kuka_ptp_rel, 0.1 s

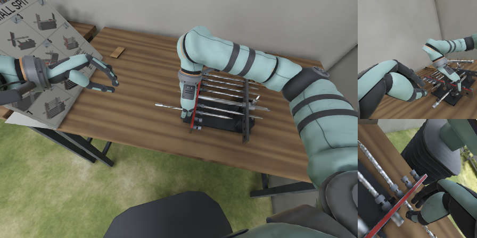R joints 74 52 -53 106 143 -119 -50, 440 -137 83, 26 -4 -97, -89 37 -25, 16, tips 13 25 104, 18 54 105, 4 54 106. L joints 58 67 -34 122 115 -43 27, 451 60 226, -18 -66 -73, -66 63 -41, 3, tips 13 -32 105, 18 -47 105, 3 -47 105. Torso joints 182. Base. Camera 174 -20 484, 50 -17 -85, -25 -97 5

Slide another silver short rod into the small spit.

R: PTP_REL {A1 0.90, A2 0.73, A3 0.00, A4 0.37, A5 1.12, A6 0.05, A7 0.73}
R: GRIP(16.5)
L: PTP_REL {A1 0.67, A2 -1.70, A3 -1.66, A4 -1.46, A5 -1.15, A6 -0.55, A7 -0.10}
L: GRIP(3.3)
